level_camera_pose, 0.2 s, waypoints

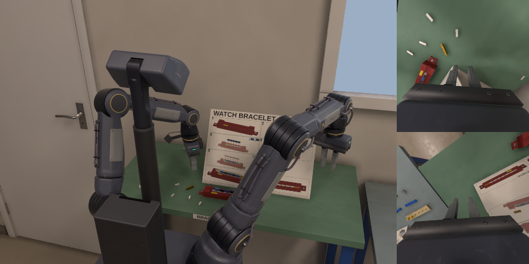R 422 706 1072, 0 100 0, -76 0 66, 23. L -46 816 1260, 6 100 1, -20 0 98, 23. Base. Camera 887, -2 47 88, 100 3 0
R606677518500600500424500566023 L489704565506600501480500598023 B500500500

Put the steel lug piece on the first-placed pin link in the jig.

L483704577505600501471500596023
